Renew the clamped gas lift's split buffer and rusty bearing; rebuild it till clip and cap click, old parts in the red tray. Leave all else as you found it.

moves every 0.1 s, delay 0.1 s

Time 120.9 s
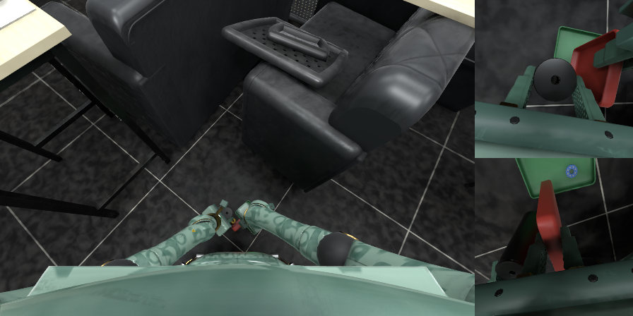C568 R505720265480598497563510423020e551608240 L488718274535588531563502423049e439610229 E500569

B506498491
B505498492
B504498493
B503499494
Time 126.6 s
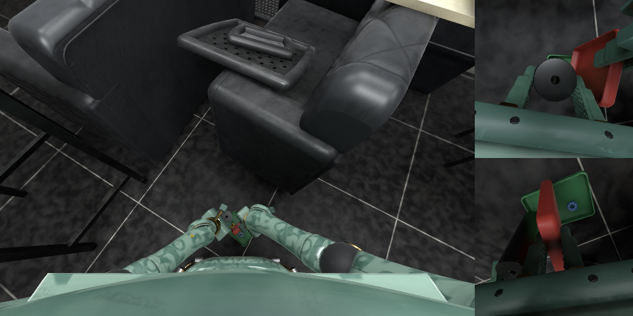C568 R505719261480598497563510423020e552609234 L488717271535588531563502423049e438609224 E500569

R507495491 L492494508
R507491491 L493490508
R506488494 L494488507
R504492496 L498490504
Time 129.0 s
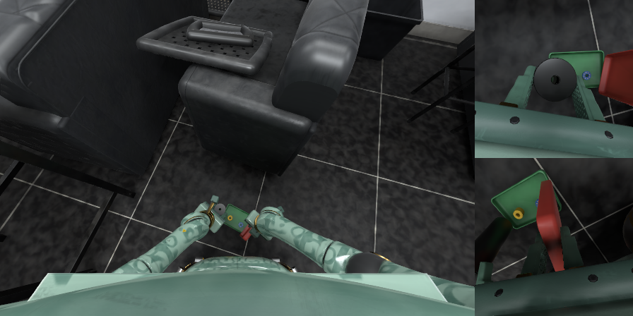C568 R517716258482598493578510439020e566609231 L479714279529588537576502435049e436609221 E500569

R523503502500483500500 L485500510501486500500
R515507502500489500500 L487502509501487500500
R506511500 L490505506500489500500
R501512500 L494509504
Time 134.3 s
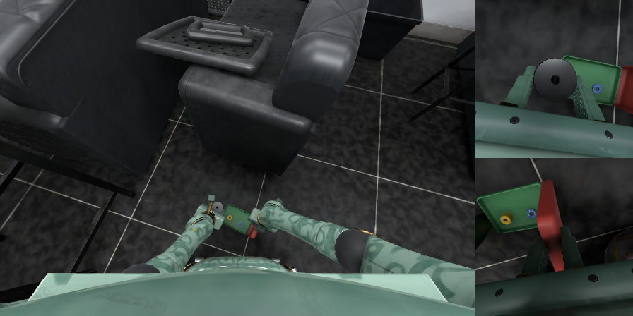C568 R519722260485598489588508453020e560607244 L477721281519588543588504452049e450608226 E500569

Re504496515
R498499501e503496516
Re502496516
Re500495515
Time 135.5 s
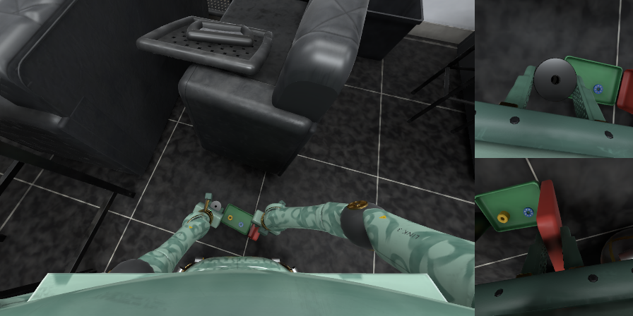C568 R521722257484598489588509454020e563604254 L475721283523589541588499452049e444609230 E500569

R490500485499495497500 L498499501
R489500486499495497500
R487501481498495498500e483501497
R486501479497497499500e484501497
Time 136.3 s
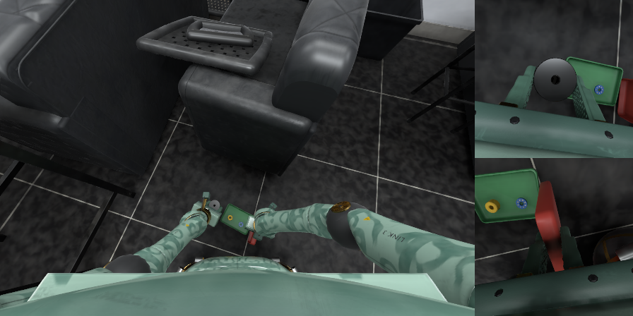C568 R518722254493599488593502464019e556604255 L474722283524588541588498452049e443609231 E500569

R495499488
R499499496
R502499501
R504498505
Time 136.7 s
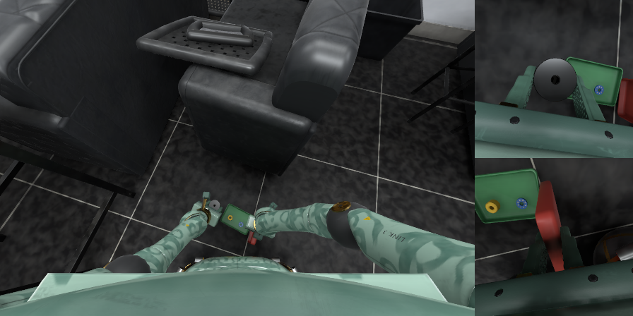C568 R518722254492599486593503464019e556604255 L474721283524588541588498452049e443609230 E500569

R504498507
R503499507
hold
hold
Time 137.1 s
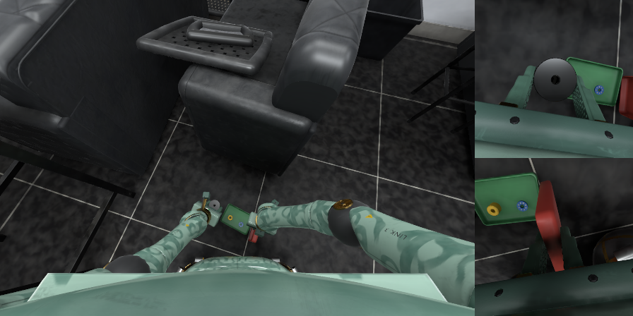C568 R519722256491598485593503463019e557604256 L474721283524588541588498452049e443609230 E500569

hold
hold
hold
R501499500
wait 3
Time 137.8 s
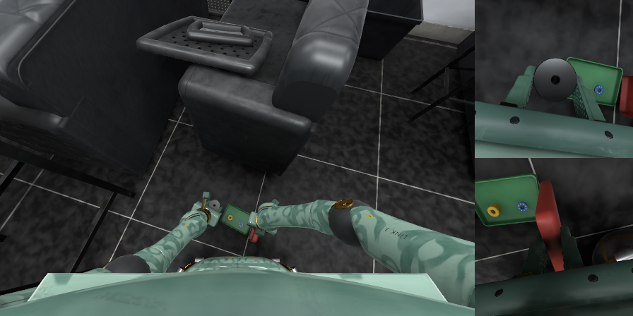C568 R520722256491598485593503463019e557604256 L474721283524588541588498452049e443609230 E500569

B500501499
R501500501500499500500 L500499500 B499502497
R501500502500498500500 L500499500500499500500 B498504494
R501499504500498500500 L499499501500498500500 B498507490
R501499506500498500500 L499499501500497500500 B497509487
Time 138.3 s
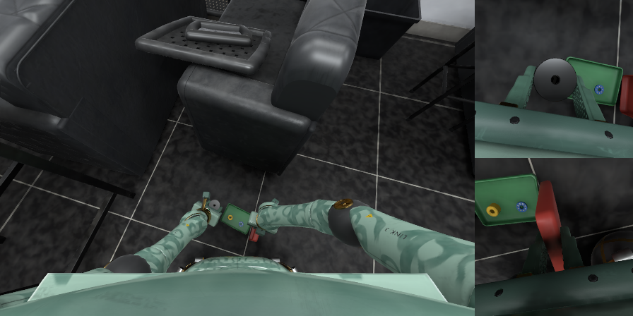C568 R520722257491598485594503465019e557604256 L474721283523588541589498454049e443609230 E500569

R502499507500497500500 L499499501500496500500 B496511484
R502499507500496500500 L499498500500496500500 B496512481
R503499508500496500500 L499499501500496500500 B496514480
R502500508500496500500 L499499502500496500500 B495515479
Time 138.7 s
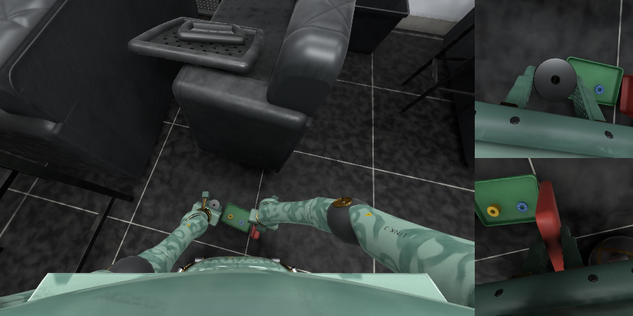C568 R521722260492598484595503470019e556603257 L473722284521588542591498458049e445609230 E500569

R502500509501496500500 L499499502500496500500 B494515478
R502500509501495500500 L499498501501495500500 B495515477
R503499509500495500500 L499499501501495500500 B495515478
R502499508500496500500 L499499500500496500500 B495514479
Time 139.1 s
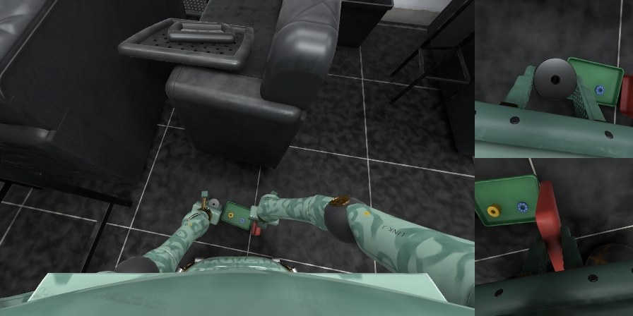C568 R522722264493598484597503476019e554603257 L473721284518588544594498465049e448608229 E500569

R501499508500497500500 L499499501500497500500 B495513481
R501500507500497500500 L499499501500497500500 B496512483
R501500505500497500500 L499499501500497500500 B497510485
R501499504 L500499501500497500500 B497508488
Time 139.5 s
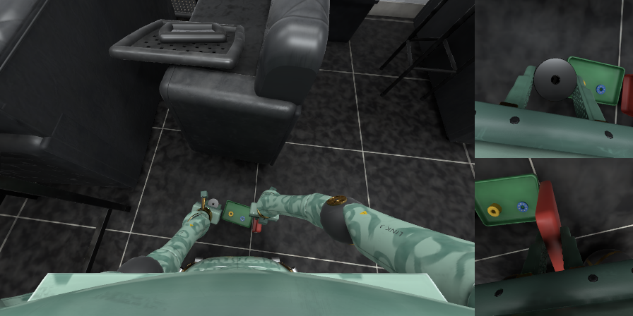C568 R523722267494598484598503481019e552603257 L473721285516588544595498469049e450608230 E500569

R501499504500498500500 L500499500 B498506492
B499503495
hold
hold
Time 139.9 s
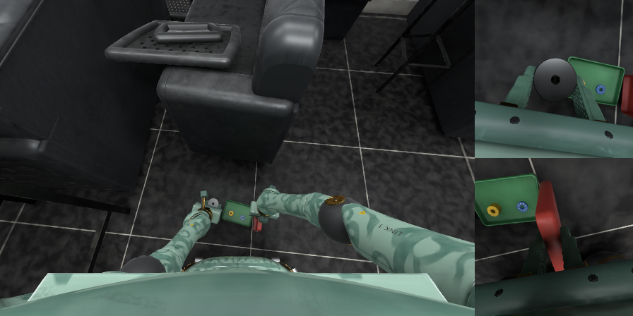C568 R523722268494598483598503483019e551603257 L472721285515588544596498470049e451608230 E500569

hold
R498499494 L501498502
R495500488501500499500 L503498503
R494500484
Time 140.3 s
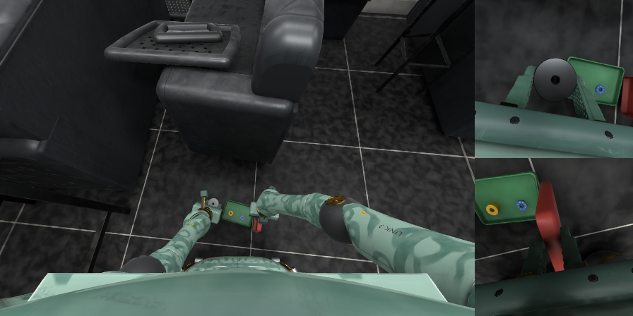C568 R522722266495599484598502483019e552603257 L473721286515588544595498470049e451608230 E500569

R494500484
R495500485500500499500 L500499500
R494499486
R496499491
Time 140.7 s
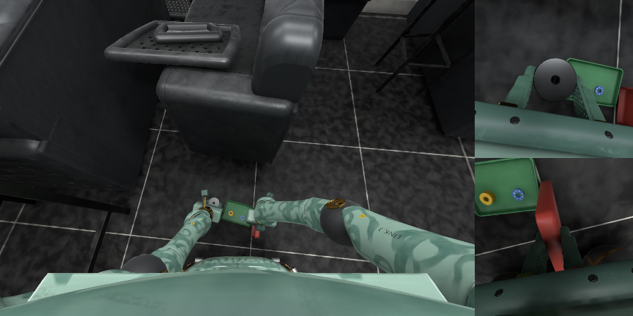C568 R519722259496599484599501483019e553603256 L473721286515588544595498470049e452608231 E500569

hold
hold
hold
R500500500
R500502500
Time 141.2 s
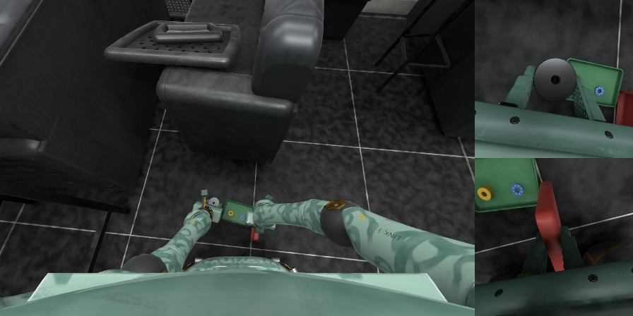C568 R519722259496599484599501483019e552604255 L473721286515588544595498470049e452608231 E500569

R500504500
R499505500
R499504500
hold
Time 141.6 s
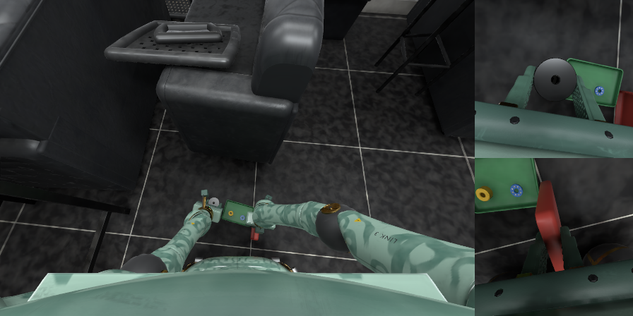C568 R519724259496599484598501483019e548604253 L473721286515588544595498470049e452608231 E500569

hold
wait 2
L500499500
hold
Le496502502
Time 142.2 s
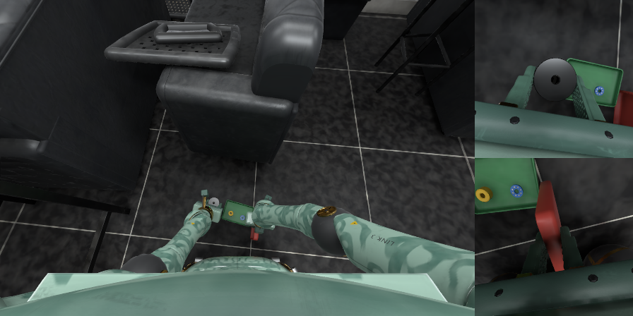C568 R519724259496599484599501483019e548604252 L473721286515588544596498470049e452608231 E500569

Le494501502
L499499500e494502501
Le495502501
L500499501501500500500e494502502
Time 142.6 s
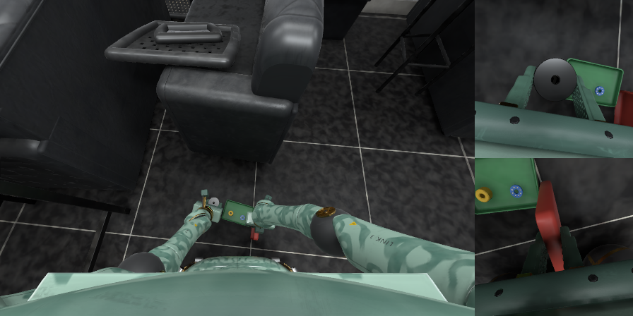C568 R519724259496599484599501483019e547604252 L473722286516588544595498470049e449608232 E500569

L500498501e493503501
Le492503501
Le491503503
L500499501e491501506
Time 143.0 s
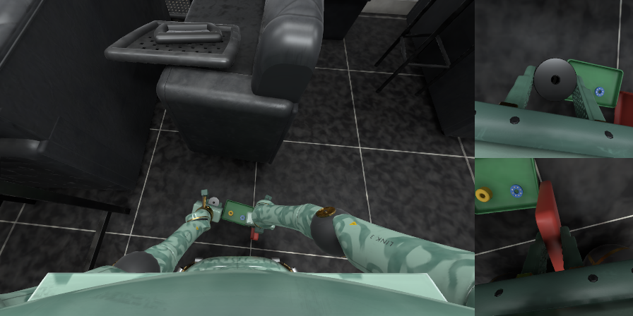C568 R519724259496599484599501483019e547604252 L473721286515588544595498470049e446609232 E500569

Re502500502 Le491501507
Re503500502 L501499500e490501507
Re502501502 L502499499e492501506
R498499501 L504499499e498501504
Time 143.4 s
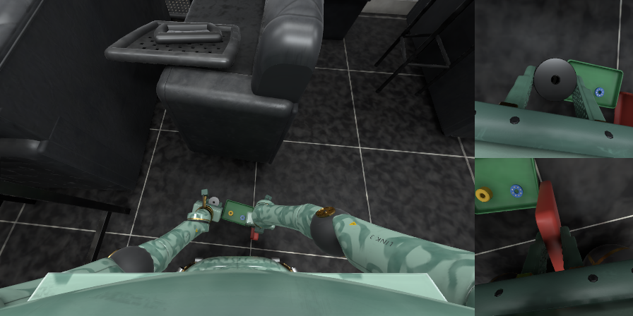C568 R519724259496599484598501483019e547604252 L473722286515589544595498470049e443609235 E500569

R496499501 L505498499e502501502
R494499501e493500499 L507498498e505500501
R494499501e494500499 L508499497e506501500
R495500502e494500499 L507499497e506501500
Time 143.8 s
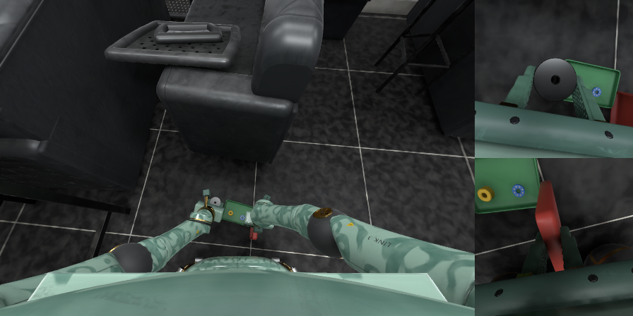C568 R517724259496599484598501483019e545604252 L475721286515588544595499470049e444609236 E500569

R495499501e495500499 L506499498e504500501
R496500501501500501500e499500500 Le502500502
Re502501501 L504499499500500497500
hold
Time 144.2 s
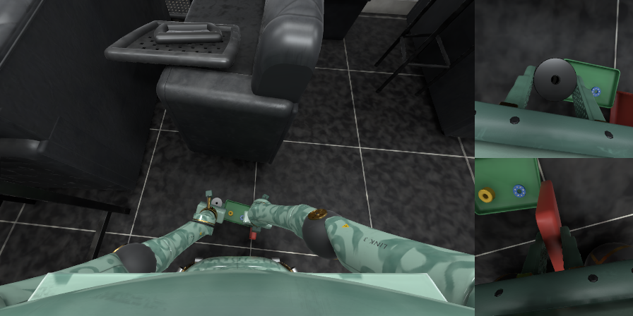C568 R517724259498599484598499482019e542604251 L476721285513589544595500470049e445609236 E500569

L503499499
hold
hold
R497498501 L503498500
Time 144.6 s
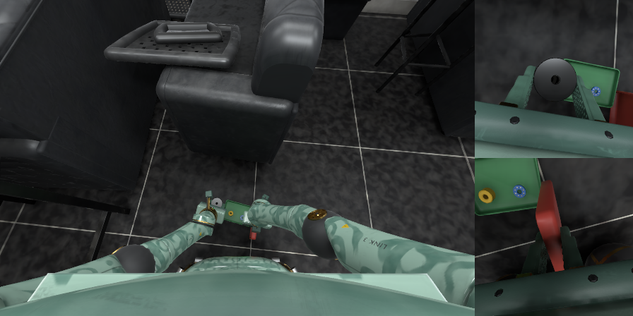C568 R517724259498599484598499482019e542604251 L476721285514588545595500470049e445609235 E500569

R497496501 L503496500
R497495501 L503495499
R497495500 L503494499
R497495500 L503494499
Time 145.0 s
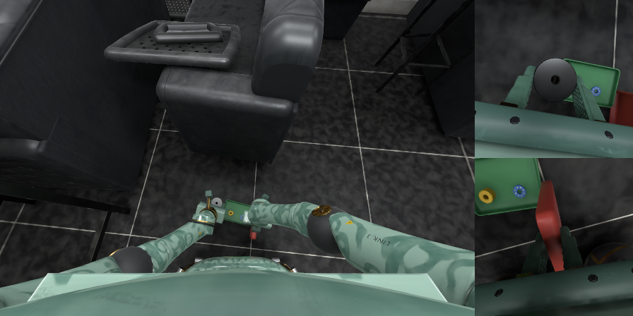C568 R517723259498599484598499482019e547604254 L476720285514588545596500470049e442609233 E500569

R498494500 L503494499
R497494500 L503494499
R498495500 L503495499
L503496499
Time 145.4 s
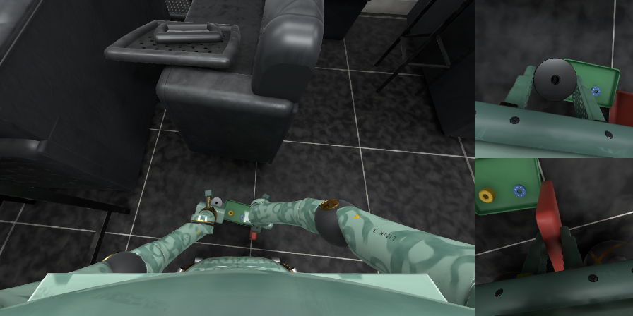C568 R517721259498599484598499482019e551603257 L476718285514588545596500470049e439609231 E500569

hold
hold
hold
hold
R497498501 L503498500
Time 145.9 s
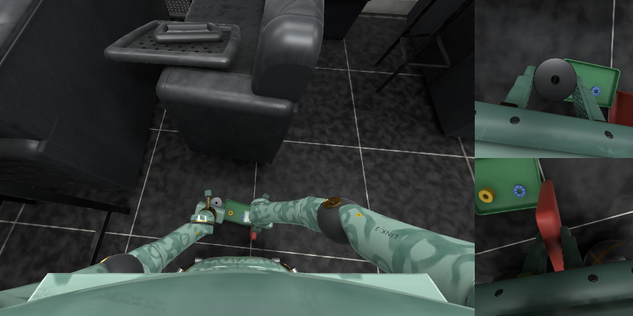C568 R517721259498599484598499482019e551603257 L476718285514588545595500470049e439609231 E500569

R498497501 L503497500
R499496502 L504495501500499498500
R499494503501499503500 L504493501
R499492505501498502500 L503491502
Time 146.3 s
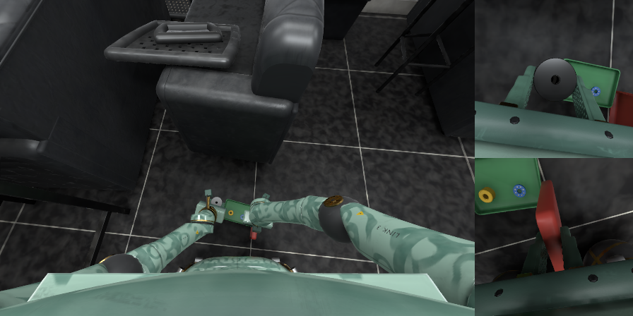C568 R517720260498599484598499482019e553602259 L477717285513588545596500471049e438609230 E500569

R500490505 L503490502499499497500
R500489505500498502500 L504489503
R500489506 L504488504500499498500
R500489506500498503500 L504488503501498498500
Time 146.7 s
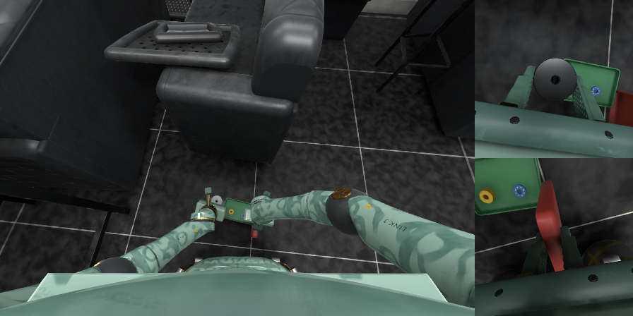C568 R518716262499599484599499484019e557600263 L477713287513589544596500472049e435609229 E500569

R501488507501498502500 L504487503
R501488506501498502500 L504487503500498497500
R500488506500498502500 L504487504
R501489505500498502500 L504488503500499498500
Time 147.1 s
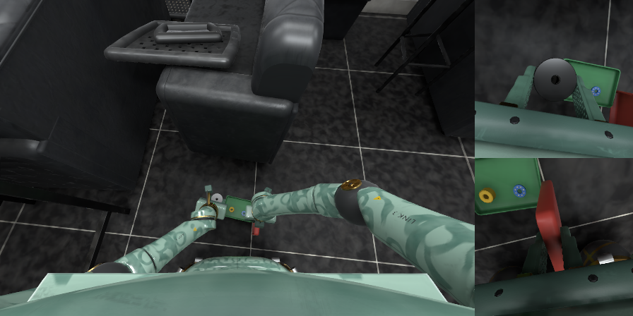C568 R519712264499599485599499486019e562598267 L478709288512588545597500475049e433609226 E500569

R500490506500498502500 L504489503500499498500
R500491505 L503491502
R500492504 L503492502500499498500
R499494503501499502500 L503493501
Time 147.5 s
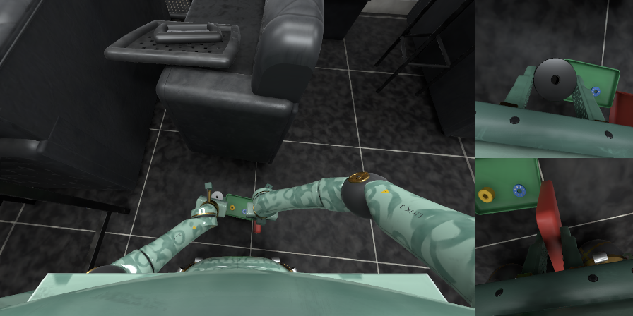C568 R520708266499599484599499488019e565596269 L478705289511588545597500476049e432609225 E500569

R499496502 L503494501
hold
hold
hold
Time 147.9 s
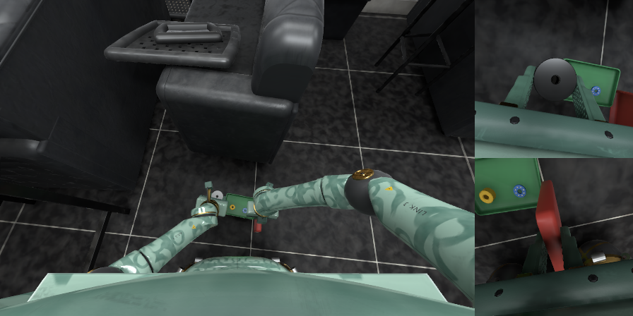C568 R520707267499599484599499489019e565596270 L478704289511589545597500477049e432609225 E500569

R498498500500499502500 L503497501
R499497501 L503496502
R500495502 L504494502500499497500
R500493504 L504492502
R500491505501499502500 L505490503500499498500
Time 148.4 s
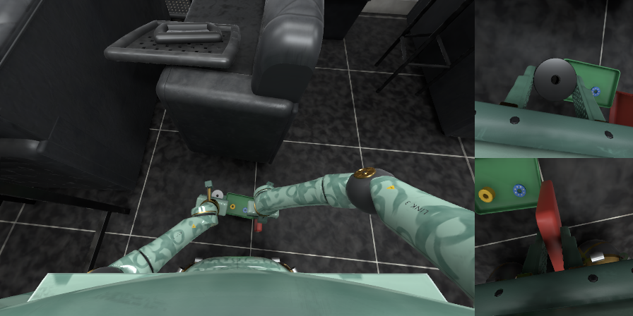C568 R521706268499599484599499489019e567595271 L479703290511588545597500478049e432609225 E500569

R501490506500498502500 L506489504500499498500
R502489507500498502500 L507488505500498498500
R503488508500498502500 L507487505e497500501
R503486509501498502500 L507485506500498497500
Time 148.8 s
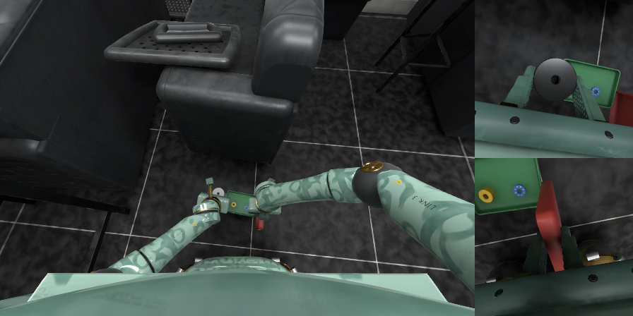C568 R523702270500599484600499491019e570593274 L480699292509589545598500480049e432609224 E500569

R503485510501497503500 L507484507501498497500
R504484511500497503500 L508483507501498498500
R504484510500497502500 L509483507500498498500
R505483511e511486511 L508482508500498497500
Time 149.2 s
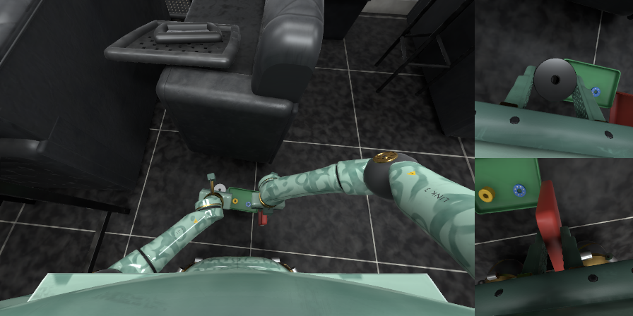C568 R525696275500599484600499495019e574589277 L483693295507589546598501483049e433609224 E500569

R505482511500497502500 L508482508500498497500
R505481512500497503500 L508481508500498497500
R506482512500497502500 L509481508500497497500
R505482512500497502500 L509480509501497497500
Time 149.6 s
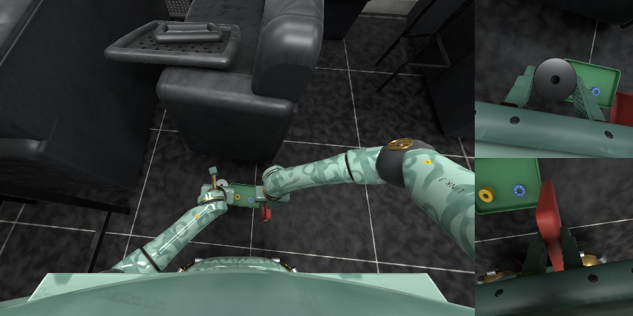C568 R528689279501599484600499498019e578583282 L485686298506589546599500486049e435609223 E500569

R505482511500497502500 L508480508501498498500
R505481511500497503500 L508480508500498498500
R506482512 L508481508500498497500e504500503
R505483511500497502500 L508482509501498497500e504500504
